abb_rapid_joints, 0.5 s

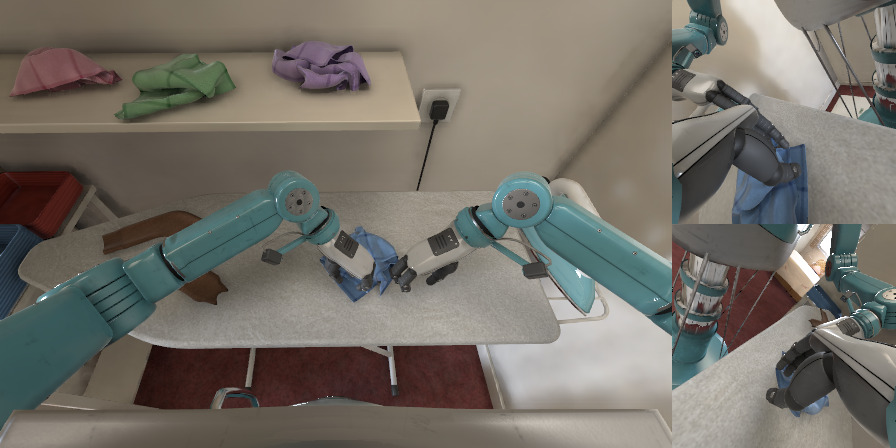R joints 33 46 -46 113 82 -75 -53, 340 -151 953, 0 0 -100, -16 99 0, 31, tips 15 24 124, 21 70 125, 4 70 125. L joints 44 15 -61 90 72 -76 -54, 355 -27 919, 0 0 -100, 37 93 0, 15, tips 15 -26 124, 15 -68 125, 6 -43 75. Torso joints 410. Base. Head 0 54. Camera 110 0 1457, 58 0 -81, 0 -100 0
T_ROB_R: MoveAbsJ [33.3,46.0,-45.8,112.7,82.3,-75.0,-53.1], vmax, fine, tool0;
T_ROB_R: g_MoveTo 31.1;
T_ROB_R: Set_thumb [14.8,23.8,124.2];
T_ROB_R: Set_index [21.2,70.0,125.5];
T_ROB_R: Set_middle [3.9,69.7,125.4];
T_ROB_L: MoveAbsJ [44.2,14.7,-60.9,90.0,71.9,-76.2,-54.4], vmax, fine, tool0;
T_ROB_L: g_MoveTo 15.2;
T_ROB_L: Set_thumb [14.8,-25.6,124.1];
T_ROB_L: Set_index [15.1,-68.0,125.1];
T_ROB_L: Set_middle [6.2,-43.5,74.6];
Set_torso [410.2];
Set_base [0.0,0.0,0.0];
Set_head [-0.1,54.4];

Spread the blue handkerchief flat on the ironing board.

T_ROB_R: g_MoveTo 31.7;
T_ROB_R: Set_thumb [14.7,23.7,124.2];
T_ROB_R: Set_index [21.7,70.1,125.5];
T_ROB_R: Set_middle [3.8,69.7,125.4];
T_ROB_L: MoveAbsJ [43.0,14.0,-61.6,87.1,71.2,-74.3,-56.8], vmax, fine, tool0;
T_ROB_L: Set_thumb [14.9,-25.7,124.2];
T_ROB_L: Set_index [14.8,-68.4,125.1];
T_ROB_L: Set_middle [6.1,-43.4,74.6];
